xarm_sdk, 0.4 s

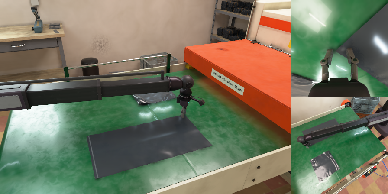R 1122 -201 834, 0 -1 -100, -71 -70 0, 32. Camera 567 -1059 1530, 31 81 -51, 93 -36 0
arm.set_servo_cartesian([1121.5, -201.4, 834.5, 179.7, -0.3, -45.3])
arm.set_gripper_position(392)

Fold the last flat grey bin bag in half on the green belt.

arm.set_servo_cartesian([1118.1, -204.6, 834.3, 179.7, -0.3, -45.3])
arm.set_gripper_position(200)
